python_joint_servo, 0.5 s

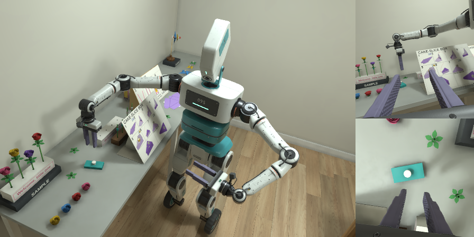R joints 87 53 -89 62 -91 89 -4, 550 -446 137, -1 0 -100, 22 -97 -1, 37. L joints 65 65 -95 92 6 65 -122, 422 137 223, 0 -100 7, -100 0 0, 64. Torso joints 387. Base. Camera 1301 531 1175, -71 -41 -57, -56 83 10
right.servo_j([1.527, 0.923, -1.550, 1.087, -1.583, 1.554, -0.062])
right.gripper.move(0.037)
left.servo_j([1.127, 1.134, -1.650, 1.608, 0.102, 1.136, -2.131])
left.gripper.move(0.064)
torso.move(0.387)
base.move(0.000, 0.000, 0.000)

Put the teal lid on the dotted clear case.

right.servo_j([1.413, 0.802, -1.561, 0.990, -1.605, 1.423, 0.240])
left.servo_j([1.127, 1.134, -1.650, 1.609, 0.102, 1.135, -2.131])
